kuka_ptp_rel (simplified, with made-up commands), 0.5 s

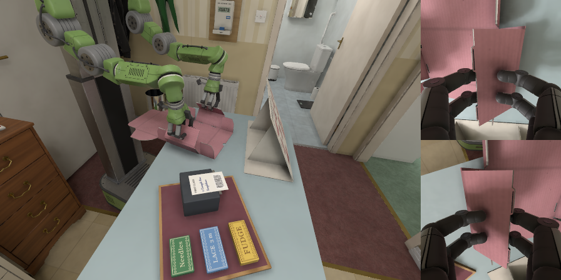R joints -2 -14 64 44 51 -114 -49, 500 -122 92, 0 23 -97, 0 97 23, 10, tips 18 -13 128, 18 13 131, -18 13 131, -18 -13 128. L joints -2 -15 65 43 51 -114 -49, 498 125 93, 0 -23 -97, 0 97 -23, 12, tips 18 15 129, 18 -13 131, -18 -13 131, -18 15 129. Torso joints 806. Base. Camera 867 -658 553, -32 73 -61, 89 45 6

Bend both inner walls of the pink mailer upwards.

R: PTP_REL {A1 7.16, A2 -0.17, A3 0.17, A4 0.26, A5 1.53, A6 -2.79, A7 -5.40}
R: GRIP(15.3)
R: SET_thumb({thumb_x 0.0, thumb_y -5.5, thumb_z 0.2})
R: SET_index({index_x 0.0, index_y 10.7, index_z 4.0})
R: SET_middle({middle_x 0.0, middle_y 10.8, middle_z 4.1})
R: SET_ring({ring_x 0.0, ring_y -10.7, ring_z 2.5})
L: PTP_REL {A1 7.14, A2 -0.19, A3 0.18, A4 0.14, A5 1.40, A6 -2.61, A7 -5.51}
L: GRIP(17.2)
L: SET_thumb({thumb_x 0.0, thumb_y 6.4, thumb_z 0.5})
L: SET_index({index_x 0.0, index_y -11.7, index_z 5.4})
L: SET_middle({middle_x 0.0, middle_y -11.7, middle_z 5.3})
L: SET_ring({ring_x 0.0, ring_y 9.0, ring_z 1.8})
